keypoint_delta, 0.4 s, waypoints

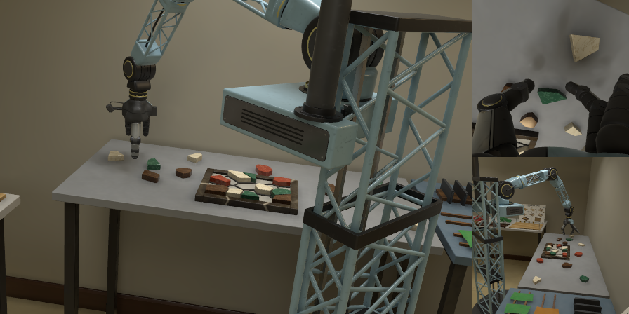R -282 610 1757, 0 100 3, -13 -3 99, 60, tips 0 -43 176, 30 124 158, 0 40 178, -30 125 157. Base. Camera 681, 3 33 94, 99 -11 0

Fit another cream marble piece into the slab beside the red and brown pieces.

R416522558520501515472498491t500500500i500502498m500500500r500500500 B500500500
